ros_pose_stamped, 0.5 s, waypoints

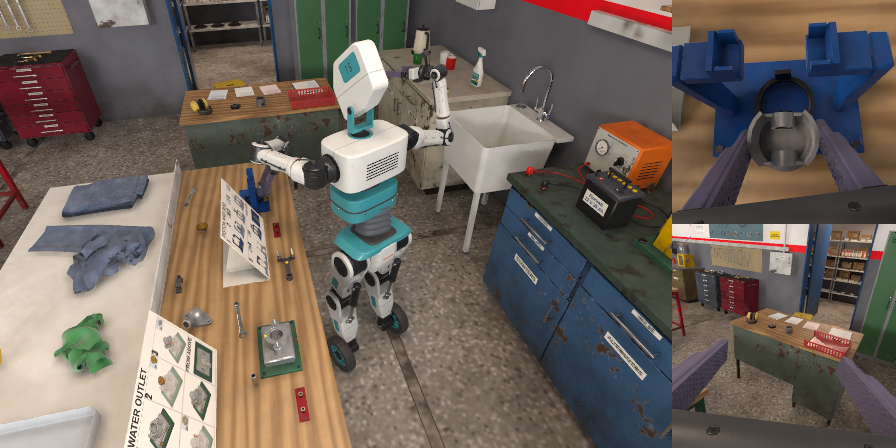R 391 -495 564, 98 8 -19, 7 -100 -6, 128. L 585 212 79, 16 44 -88, 94 -34 0, 71. Base. Camera -1058 971 1235, 63 -47 -62, -61 -79 -2
right_pose: {position: {x: 0.3907, y: -0.4950, z: 0.5638}, orientation: {x: -0.771, y: -0.008, z: -0.635, w: 0.048}}
right_gripper: {position: 0.1280}
left_pose: {position: {x: 0.5853, y: 0.2117, z: 0.0792}, orientation: {x: -0.793, y: -0.560, z: -0.197, w: 0.139}}
left_gripper: {position: 0.0708}
base: {forward: 0.0000, left: 0.0000, turn_left: 0.000}

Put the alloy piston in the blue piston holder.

right_pose: {position: {x: 0.3903, y: -0.4945, z: 0.5643}, orientation: {x: -0.771, y: -0.008, z: -0.635, w: 0.048}}
left_pose: {position: {x: 0.6027, y: 0.2488, z: 0.0703}, orientation: {x: -0.792, y: -0.560, z: -0.198, w: 0.139}}
left_gripper: {position: 0.0609}
base: {forward: 0.0004, left: 0.0000, turn_left: 0.000}
